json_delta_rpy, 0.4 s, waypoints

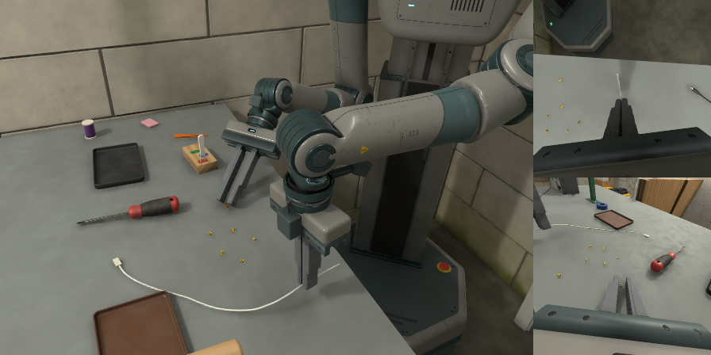R 476 -358 21, 78 -13 -61, -17 -99 0, 16. L 661 -138 46, -6 4 -100, 60 80 0, 2. Camera 1155 -46 583, -78 -26 -56, -32 95 1

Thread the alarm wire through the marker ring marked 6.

{"right": {"position": {"x": 2.0, "y": 0.5, "z": -4.2}}, "left": {"position": {"x": 0.0, "y": 0.1, "z": 0.0}, "grip": 0.04}}
